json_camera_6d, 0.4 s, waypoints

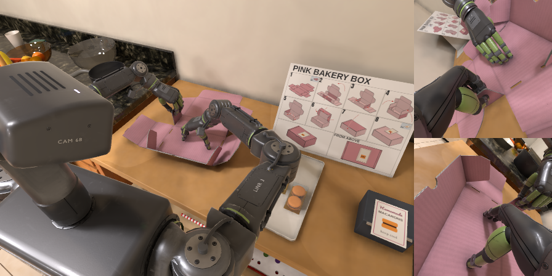R -44 17 996, 4 70 71, -86 -33 38, 96, tips 15 -12 123, 21 104 125, 4 107 125, -13 106 122, -28 104 102. L -141 -112 1075, 20 61 76, -92 -16 36, 0, tips 16 -42 121, 21 -55 124, 4 -56 124, -12 -56 122, -28 -56 109. Base. Camera 714, -7 -72 -69
{"right": {"position": [-0.044, 0.017, 0.996], "rotation": [-0.503, 0.629, -0.592, -0.863, -0.332, 0.381], "gripper": 0.096, "thumb": [0.015, -0.012, 0.123], "index": [0.021, 0.104, 0.125], "middle": [0.004, 0.107, 0.125], "ring": [-0.013, 0.106, 0.122], "little": [-0.028, 0.104, 0.102]}, "left": {"position": [-0.141, -0.112, 1.075], "rotation": [-0.342, 0.773, -0.535, -0.919, -0.157, 0.361], "gripper": 0.000, "thumb": [0.016, -0.042, 0.121], "index": [0.021, -0.055, 0.124], "middle": [0.004, -0.056, 0.124], "ring": [-0.012, -0.056, 0.122], "little": [-0.028, -0.056, 0.109]}, "base": [0.000, 0.000, 0.000]}

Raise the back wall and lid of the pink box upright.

{"right": {"position": [-0.042, 0.030, 1.004], "rotation": [-0.499, 0.622, -0.604, -0.865, -0.308, 0.397], "gripper": 0.088, "thumb": [0.014, -0.007, 0.124], "index": [0.021, 0.106, 0.125], "middle": [0.005, 0.101, 0.127], "ring": [-0.013, 0.107, 0.122], "little": [-0.028, 0.104, 0.103]}, "left": {"position": [-0.144, -0.108, 1.069], "rotation": [-0.348, 0.787, -0.509, -0.914, -0.164, 0.370], "gripper": 0.000, "thumb": [0.018, -0.059, 0.114], "index": [0.020, -0.045, 0.120], "middle": [0.004, -0.051, 0.122], "ring": [-0.012, -0.051, 0.120], "little": [-0.028, -0.055, 0.109]}, "base": [0.000, 0.000, 0.000]}
